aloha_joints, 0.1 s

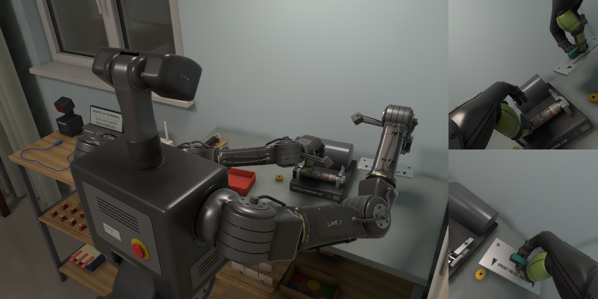R joints 65 23 -26 60 37 -79 -1, 687 -268 132, 0 0 -100, 98 18 0, 8, tips 15 35 124, 25 57 126, 9 58 125, -10 40 60, -19 35 60. L joints 61 -2 -69 83 -6 -89 72, 596 -78 115, 45 6 -89, -89 -9 -45, 42, tips 15 -18 124, 24 -75 125, 7 -76 125, -10 -41 66, -21 -39 59. Torso joints 386. Base. Camera -387 -548 814, 65 56 -51, 62 -79 -6
[1.066, -0.040, -1.207, 1.441, -0.097, -1.558, 1.255, 0.44, 0.015, -0.018, 0.124, 0.024, -0.075, 0.125, 0.007, -0.076, 0.125, -0.010, -0.041, 0.066, -0.021, -0.039, 0.059, 1.131, 0.397, -0.452, 1.044, 0.654, -1.381, -0.011, 0.08, 0.015, 0.035, 0.124, 0.025, 0.057, 0.126, 0.009, 0.058, 0.125, -0.010, 0.040, 0.060, -0.019, 0.035, 0.060, 0.386, 0.000, 0.000, 0.000]

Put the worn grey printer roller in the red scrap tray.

[1.104, -0.092, -1.331, 1.341, -0.118, -1.570, 1.418, 0.44, 0.015, -0.018, 0.124, 0.024, -0.075, 0.125, 0.006, -0.076, 0.125, -0.010, -0.041, 0.065, -0.021, -0.039, 0.059, 1.132, 0.395, -0.455, 1.048, 0.651, -1.383, -0.007, 0.00, 0.018, 0.064, 0.111, 0.021, 0.043, 0.120, 0.006, 0.043, 0.118, -0.010, 0.040, 0.059, -0.018, 0.036, 0.060, 0.385, 0.000, 0.000, 0.000]
